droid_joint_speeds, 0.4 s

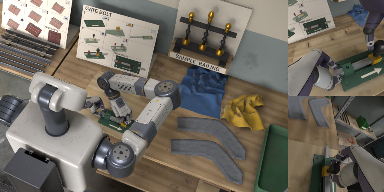R joints 88 10 -112 95 99 -103 -159, 418 -74 87, 1 -1 -100, -45 -89 0, 23, tips 16 28 124, 24 67 126, 7 66 125, -10 43 56, -22 42 51. L joints 16 41 -52 125 15 -59 73, 418 52 35, -2 -47 -88, -100 4 -1, 2, tips 15 -35 123, 16 -59 124, 7 -45 62, -10 -43 56, -22 -41 51. Torso joints 721. Base. Camera -415 -456 1565, 55 19 -82, 41 -91 6

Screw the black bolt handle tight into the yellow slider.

[-0.04, 0.10, 0.07, -0.17, 0.30, 0.10, 0.45, 0.91, 0.000, 0.000, 0.000, 0.000, 0.000, 0.000, 0.000, 0.000, 0.000, 0.000, 0.000, 0.000, 0.000, 0.000, 0.000, 0.01, 0.00, 0.00, 0.00, 0.01, -0.01, 0.00, 1.00, 0.000, 0.000, 0.000, 0.000, 0.000, 0.000, 0.000, 0.000, 0.000, 0.000, 0.000, 0.000, 0.000, 0.000, 0.000, -0.004, 0.000, 0.000, 0.000]
